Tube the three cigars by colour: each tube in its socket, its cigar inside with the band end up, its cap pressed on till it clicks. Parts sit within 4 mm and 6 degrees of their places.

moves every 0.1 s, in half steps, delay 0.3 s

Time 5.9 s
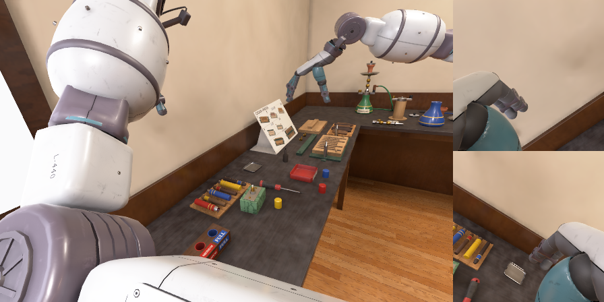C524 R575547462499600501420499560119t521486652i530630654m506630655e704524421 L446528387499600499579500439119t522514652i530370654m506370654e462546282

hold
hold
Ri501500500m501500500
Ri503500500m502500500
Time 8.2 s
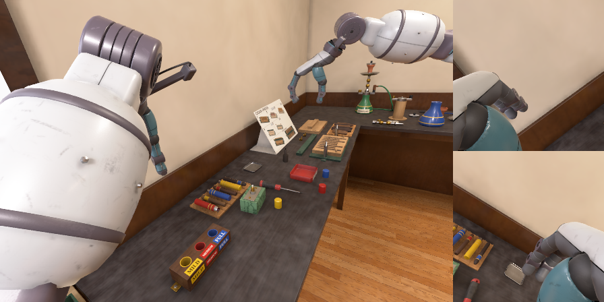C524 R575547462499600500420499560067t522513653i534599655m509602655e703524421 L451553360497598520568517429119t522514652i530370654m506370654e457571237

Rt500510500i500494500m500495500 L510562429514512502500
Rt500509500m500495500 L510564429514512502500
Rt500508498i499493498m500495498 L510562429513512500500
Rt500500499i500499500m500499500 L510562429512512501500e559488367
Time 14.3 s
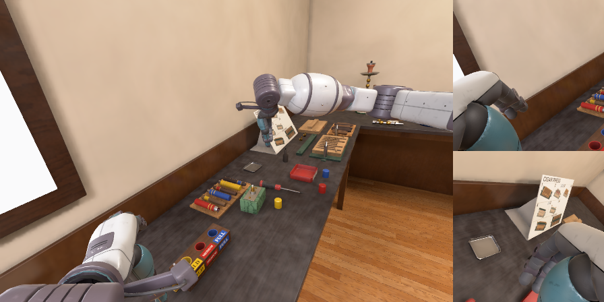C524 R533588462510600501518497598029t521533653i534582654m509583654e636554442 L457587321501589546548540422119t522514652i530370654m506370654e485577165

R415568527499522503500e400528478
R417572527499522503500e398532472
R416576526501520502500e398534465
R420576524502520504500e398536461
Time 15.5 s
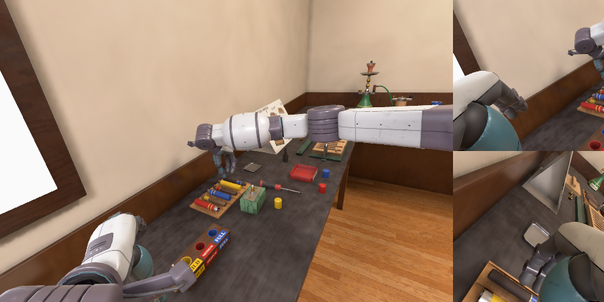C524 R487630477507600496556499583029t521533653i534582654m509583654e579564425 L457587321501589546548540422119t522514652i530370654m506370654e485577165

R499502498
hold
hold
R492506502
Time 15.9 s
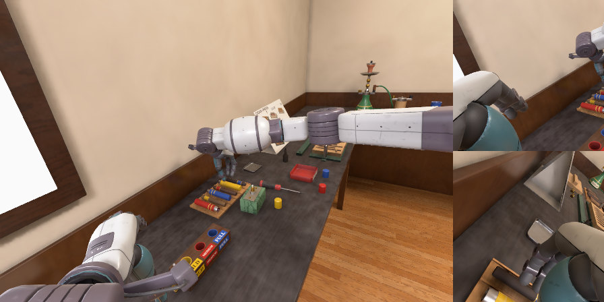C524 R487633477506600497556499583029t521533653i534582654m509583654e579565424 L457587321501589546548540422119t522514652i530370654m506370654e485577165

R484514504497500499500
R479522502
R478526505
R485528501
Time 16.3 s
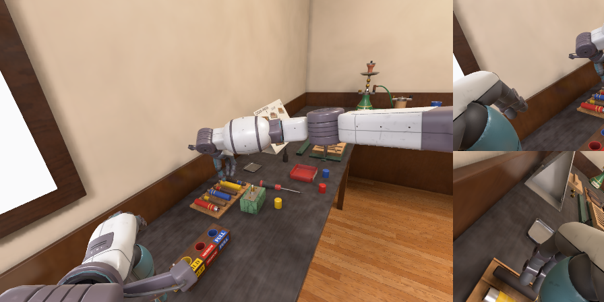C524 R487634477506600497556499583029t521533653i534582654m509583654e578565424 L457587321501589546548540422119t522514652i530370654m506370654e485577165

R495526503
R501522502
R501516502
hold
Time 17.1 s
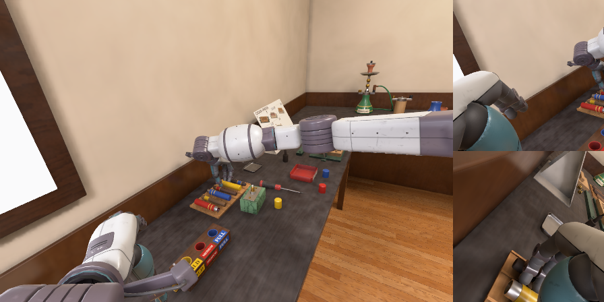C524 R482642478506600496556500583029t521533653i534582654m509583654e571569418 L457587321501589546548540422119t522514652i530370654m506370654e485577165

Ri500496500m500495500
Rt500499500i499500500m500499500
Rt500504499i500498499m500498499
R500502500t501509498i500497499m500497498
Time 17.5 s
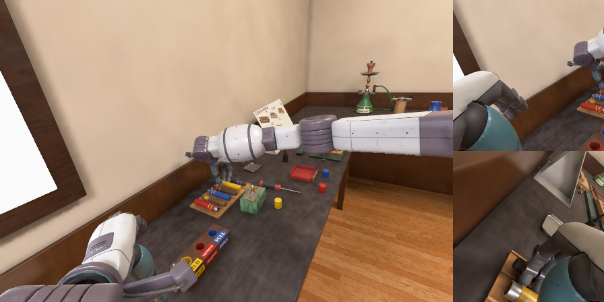C524 R482642478506600496556500583025t521535653i534580654m509580654e571569418 L457587321501589546548540422119t522514652i530370654m506370654e485577165

Rt501513497i500495499m500495498
hold
Ri499495499m500495498
hold
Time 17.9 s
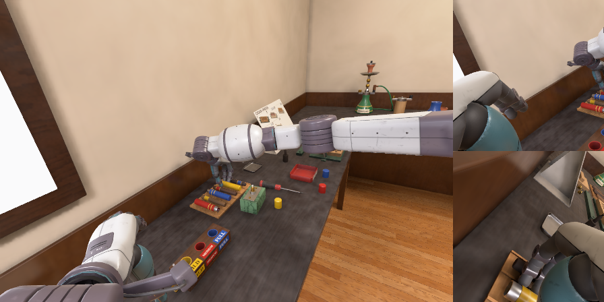C524 R482642478506600496556500583023t522536653i534579654m509579654e571569418 L457587321501589546548540422119t522514652i530370654m506370654e485577165

hold
R500494500
R501484497
R499464489498496505500
R497446477497492511500
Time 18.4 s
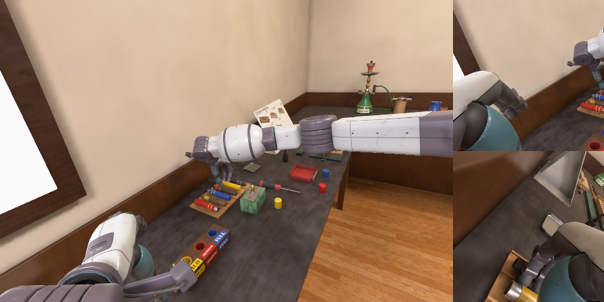C524 R482642477506600496556500583021t522537653i534579655m509579654e571569418 L457587321501589546548540422119t522514652i530370654m506370654e485577165

R495432455497486520500e570474547
R493430434496482527500e585478550
R492436425494480532500e589488546
R491446421493478533500e582498536
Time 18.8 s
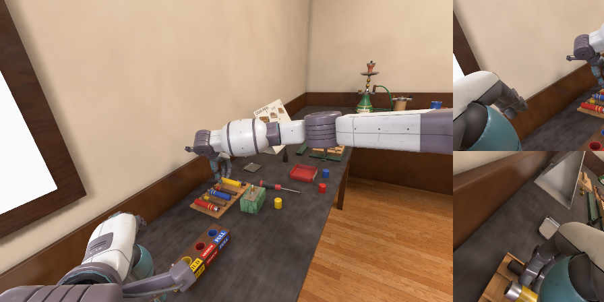C524 R482634474501600495553504585021t522537653i534579655m509579654e576567422 L457587321501589546548540422119t522514652i530370654m506370654e485577165

R491454421493476533500
R490458420493476533500
R490466420493478533500
R488472421493478535500e562514515
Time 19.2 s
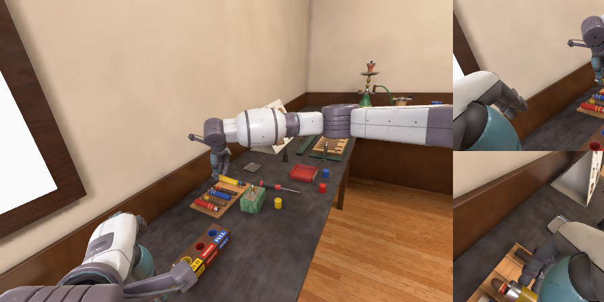C524 R479621458479597491537516592021t522537653i533579655m509578654e594564432 L457586321501589546548540422119t522514652i530370654m506370654e485577165

R489480422493476535500e558516512
R489486422493476535500e557522509
R490490424493476533500e552526504
R489492422493476533500e548528502
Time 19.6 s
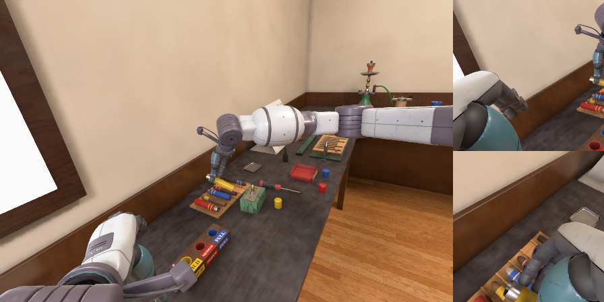C524 R476614441459590483516525595021t522537653i533579655m509579654e607567436 L457587321501589546548540422119t522514652i530370654m506370654e485577165

R488492425493476535500e547530500
R487496423493478535500e542532498
R488494425493478535500
R487494423493476535500
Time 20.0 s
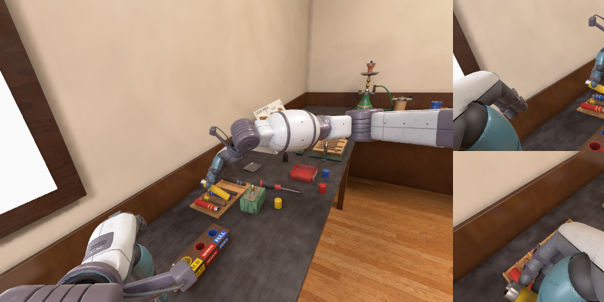C524 R473611425443577472493530595021t522537653i533579655m509578654e618571437 L457587321501589546548540422119t522514652i530370654m506370654e485577165

R486496426493476535500
R486496426493478535500e526538489
R485494424493478535500e519538488
R485494424493478535500
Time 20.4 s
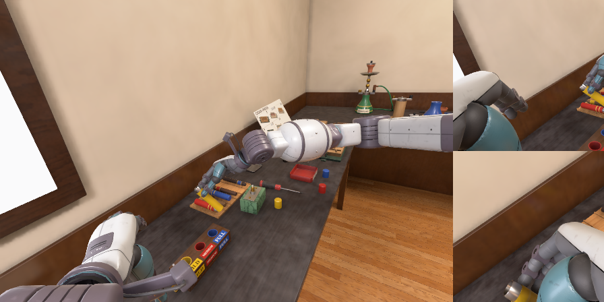C524 R470609408432560459470529591021t522537653i533579655m509578654e626578436 L457587321501589546548540422119t522514652i530370654m506370654e485577165

R485498424493476535500
R484496425493476535500
R483496423493478535500
R483498423493478535500e493564465
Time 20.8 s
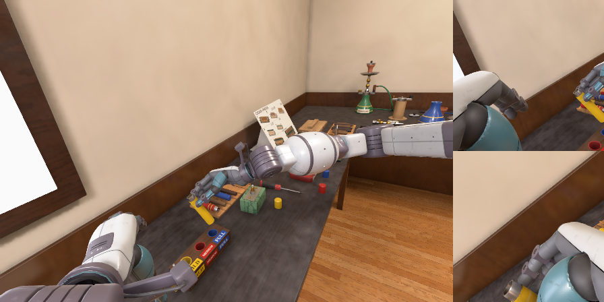C524 R467607392427542446450522584021t522537653i533579655m509578654e629587433 L457587321501589546548540422119t522514652i530370654m506370654e485577165

R481504424495478534500
R482510431495478534500
R487522444494482528500
R490528460496488518500
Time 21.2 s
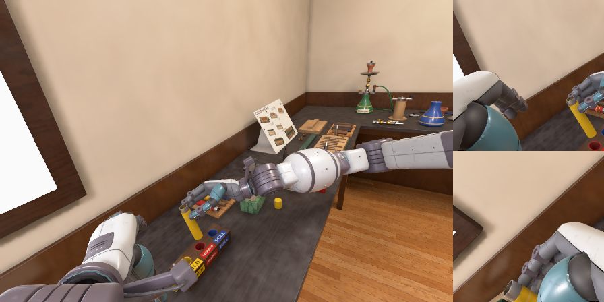C524 R463605376430522432433510573021t522537653i533579655m509578654e629599428 L457586321501589546548540422119t522514652i530370654m506370654e485577165

R494524480498494510500
R498518492
hold
hold
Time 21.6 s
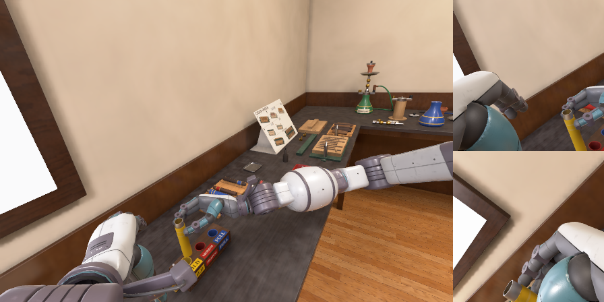C524 R461608365436509424424500565021t522537653i533579655m509578654e626611420 L457587321501589546548540422119t522514652i530370654m506370654e485577165

hold
R496508502498502501500
R493516504
R490524503498500501500
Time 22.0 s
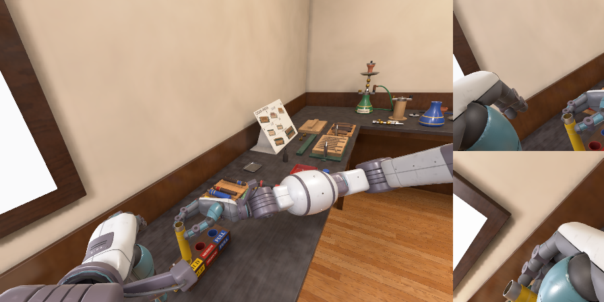C524 R461610364436509424424499564021t522537653i533579655m509578654e626614418 L457587321501589546548540422119t522514652i530370654m506370654e485577165

R490522503499500503500
R495522503
R498518501
hold
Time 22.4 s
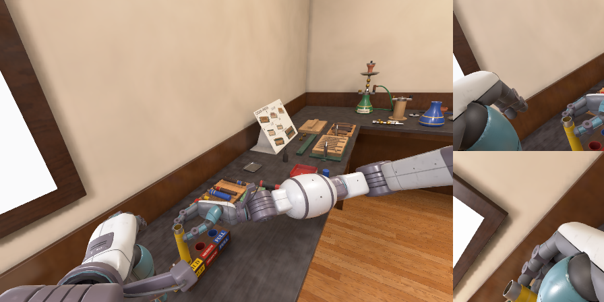C524 R459613365435507424424500565021t522537653i533579655m509578654e626616416 L457587321501589546548540422119t522514652i530370654m506370654e485577165

hold
R500500500
hold
R500502500
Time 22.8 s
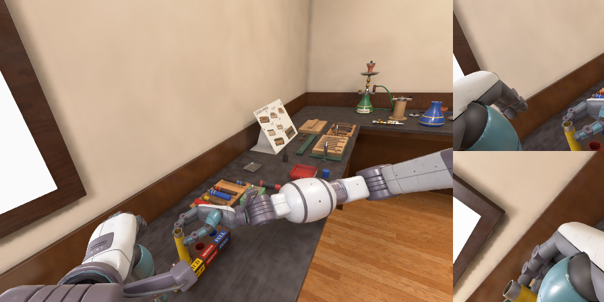C524 R459616365435507424424499565021t522537653i533579655m509578654e626618414 L457587321501589546548540422119t522514652i530370654m506370654e485577165

R500510500
R502520499
R502532499501500502500
R500538500
R500534500
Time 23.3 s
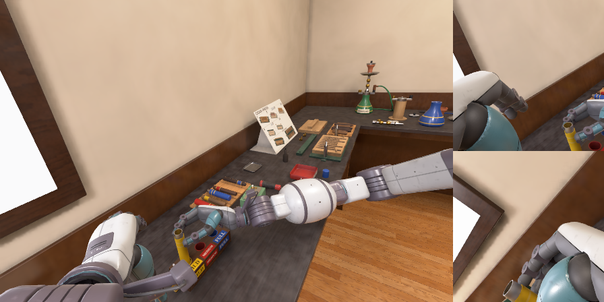C524 R459618365435507424424499565021t522537653i533579655m509578654e626619413 L457587321501589546548540422119t522514652i530370654m506370654e485577165

R500522500t500508498i500496499m499497499
R500510500t500503500i500499500m500499500
Rt500499500i500501500m500501500
hold
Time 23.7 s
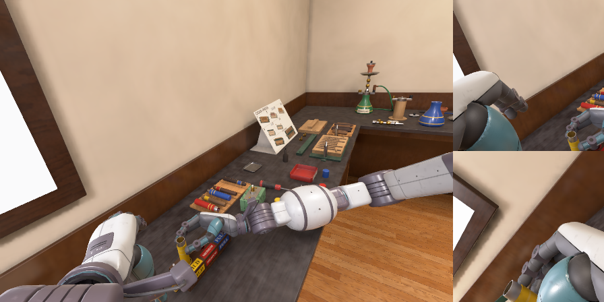C524 R459624365435506424424498565021t522537653i533579655m509578654e626622410 L457587321501589546548540422119t522514652i530370654m506370654e485577165

Rt500499500i500501500m500501500
Ri500501500m500501500
Rt500497500i500503500m500503500
Rt500495500i500506500m500506500
hold
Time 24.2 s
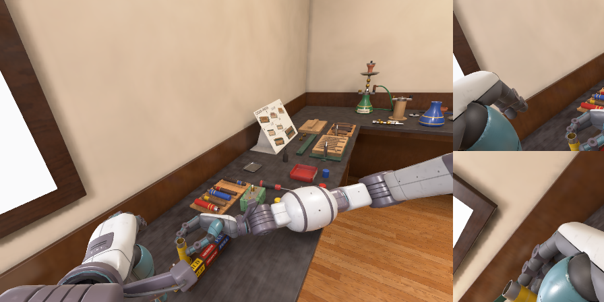C524 R459625365435506424424498565024t522535653i534580655m509580654e626623410 L457587321501589546548540422119t522514652i530370654m506370654e485577165

hold
hold
hold
hold
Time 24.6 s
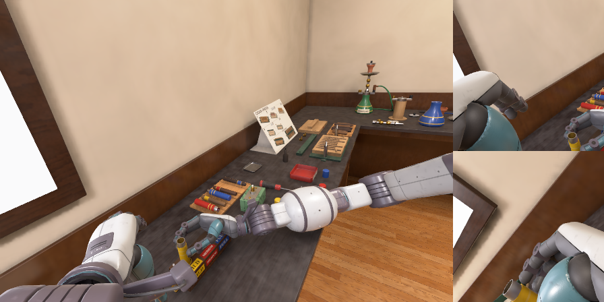C524 R459625365435507424424498565035t522530653i534586655m509585654e626623410 L457587321501589546548540422119t522514652i530370654m506370654e485577165

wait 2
R505494506
R513488516
R522476529502498499500
R527466538504496500500t500503500i500498500m500499500
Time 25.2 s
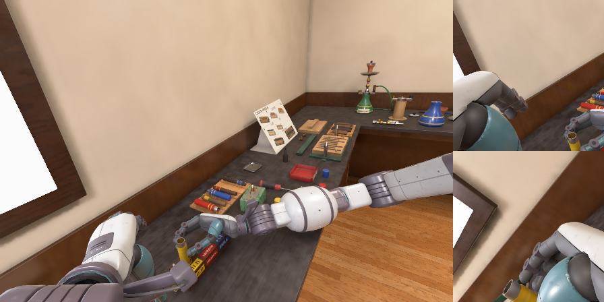C524 R459625365435507424424498565036t521530653i534586655m509586654e626623410 L457587321501589546548540422119t522514652i530370654m506370654e485577165

R522460543510492502500t500504500i500499500
R514468544517486502500t500507499i500497500m500498500
R505472545524480503500t500501500m500498500
R501480545531476504500t500503499i500497499e472378567
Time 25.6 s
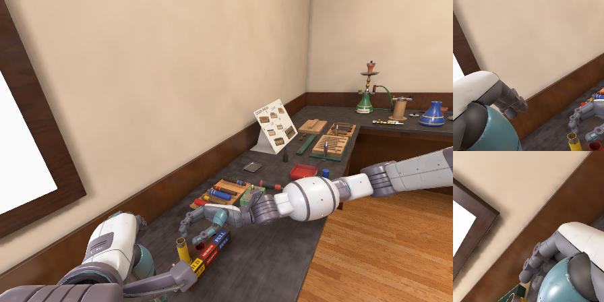C524 R464620371436508423423497564034t522531653i534585655m509586654e630617416 L457587321501589546548540422119t522514652i530370654m506370654e485577165

R499484546533476503500t500498500i500499500e469388552
R498488544533476503500m500499500
R498488544531476504500
R499492541530476502500
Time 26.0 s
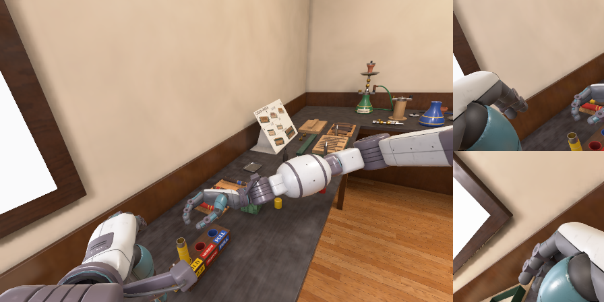C524 R465615380447521418415483550027t522535653i534582654m509584654e628595429 L457587321501589546548540422119t522514652i530370654m506370654e485577165

R498496539532476501500
R498498539533476503500
R497500538531476504500
R498500539531476504500
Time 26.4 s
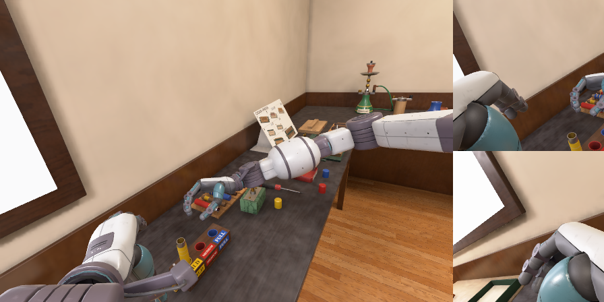C524 R466614389460539417409472531029t521533653i534583655m509583654e621577436 L457587321501589546548540422119t522514652i530370654m506370654e485577165

R499498537531476504500
R499498537531476504500
R499500537531476504500
R499502537533476503500
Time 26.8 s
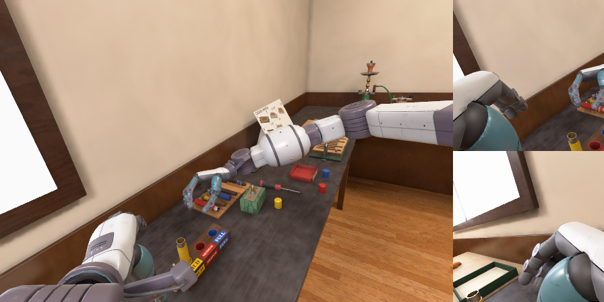C524 R466615396471555421407465510029t521533653i534583655m509583654e614566437 L457587321501589546548540422119t522514652i530370654m506370654e485577165

R499502537533476503500
R499502537531478504500
R498504535530478502500
R499504537531476504500
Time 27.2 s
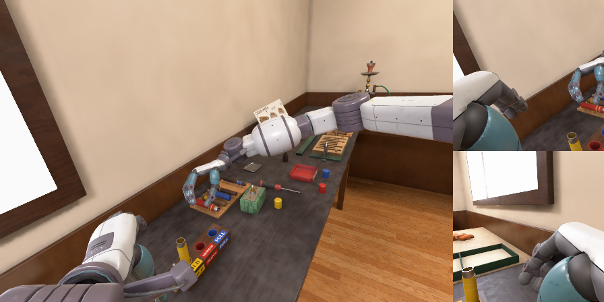C524 R466616405483573434409463483029t521533653i534583655m509583654e607559437 L457587321501589546548540422119t522514652i530370654m506370654e485577165

R501504536533476503500
R501506536533476503500
R500506534531476504500
R500510534531476504500
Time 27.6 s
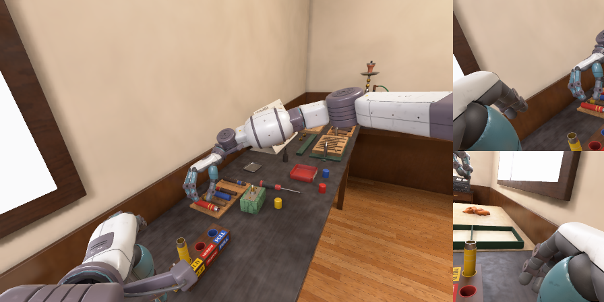C524 R466617412490584447414466463029t521533653i534583655m509583654e600554435 L457587321501589546548540422119t522514652i530370654m506370654e485577165

R501510536531476504500
R501510533533476503500
R502514535533478503500
R501518533531478504500
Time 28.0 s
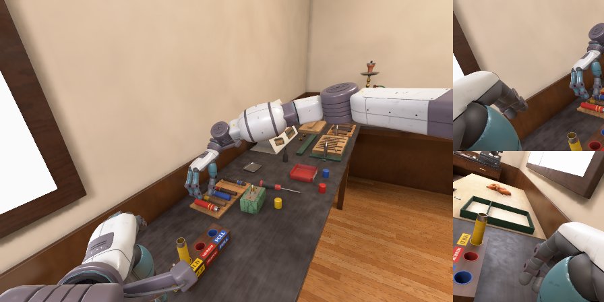C524 R467619422495595470424476439029t521533653i534583655m509583654e594549434 L457587321501589546548540422119t522514652i530370654m506370654e485577165

R501526533529478503500
R502532530528480501500
R502542521522484502500
R500542513514490502500
